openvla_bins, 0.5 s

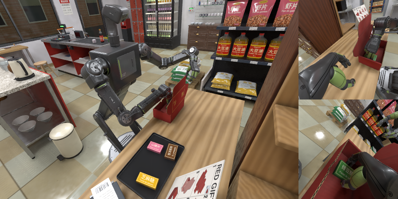R 173 51 1072, 17 85 51, 55 -51 67, 52, tips 16 12 125, 24 79 126, 6 79 125, -10 43 56, -22 42 51. L 308 -166 1124, -34 85 41, -30 -51 81, 44, tips 15 -17 124, 23 -76 126, 6 -76 125, -10 -40 66, -22 -39 60. Base. Camera 1477, -7 -83 -56

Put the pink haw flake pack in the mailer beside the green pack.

128 128 128 128 128 128 172 128 124 128 128 133 128 128 133 128 128 126 134 128 127 132 128 128 128 128 128 128 118 128 128 128 128 128 128 128 128 128 128 128 128 128 128 128 128 128 128
